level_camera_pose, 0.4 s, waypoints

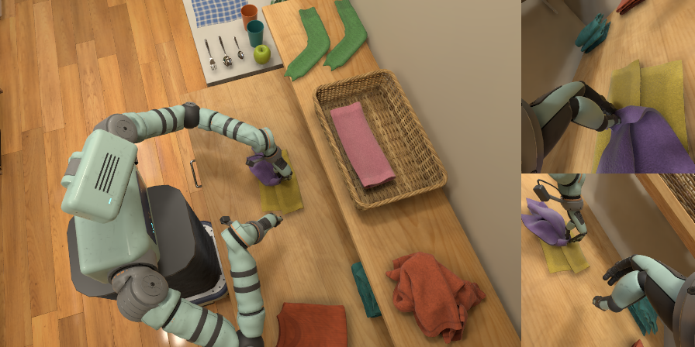R -18 1139 285, 3 100 2, 80 -3 59, 33, tips 13 17 104, 18 62 105, 3 62 105. L 37 1290 511, 0 100 0, -82 0 58, 1, tips 14 -28 105, 18 -42 106, 7 -42 106. Base. Camera 2130, -3 93 38, 100 4 0
R495785321503600502580497559033t500500500i500500500m500500500 L509823378500600500418500558001t500500500i500500500m500500500 B500500500

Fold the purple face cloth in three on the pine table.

Ri500499500 L510823377500600500418500558000t501476490i498516493m497508495
